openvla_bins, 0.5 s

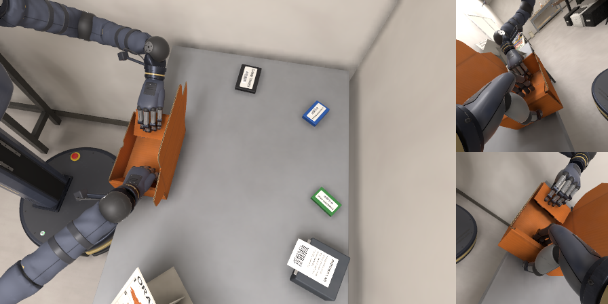R -263 106 950, -1 38 92, 17 -91 38, 40, tips 15 19 124, 21 74 126, 4 74 126, -13 75 122, -28 77 109. L -250 -99 996, -6 65 75, 14 -74 66, 49, tips 15 -16 124, 21 -79 125, 4 -81 125, -13 -77 121, -27 -79 109. Base. Camera 1732, 2 -41 -91

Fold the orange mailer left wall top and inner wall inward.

128 128 128 128 128 128 67 128 128 128 128 128 128 128 128 127 128 128 128 128 128 128 128 134 149 169 133 127 91 128 123 127 128 133 128 128 133 128 128 128 128 128 132 128 128 128 128
